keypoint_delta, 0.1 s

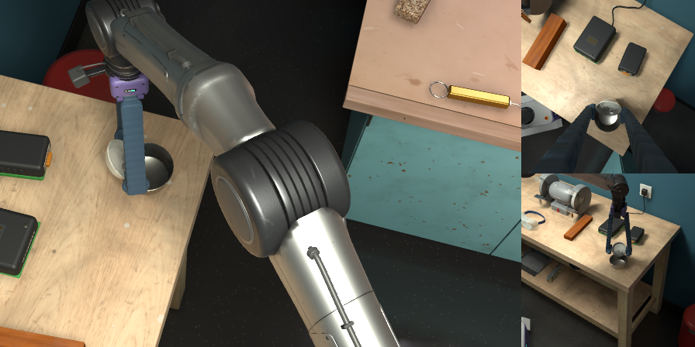R -100 1423 756, -1 100 0, -21 0 98, 81. Camera 1512, 9 89 46, 100 -10 0

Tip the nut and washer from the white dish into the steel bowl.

R523503506457496505463496477
